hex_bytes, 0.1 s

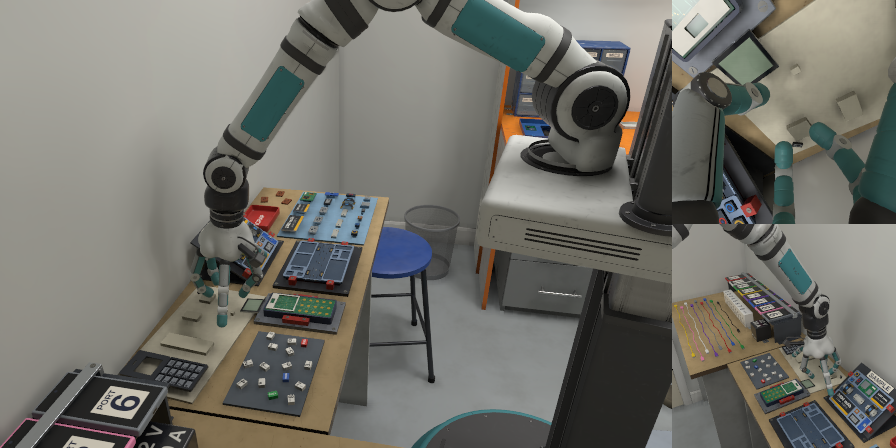R -214 592 843, -11 99 2, -97 -11 20, 49, tips 0 -33 147, 113 -37 129, 19 26 146, -19 26 147, -113 -36 129. Base. Camera 637, 0 47 88, 100 0 0

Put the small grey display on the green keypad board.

7F67DD7D5828807975B498008017F3800800800800800800800800800800800800800800800
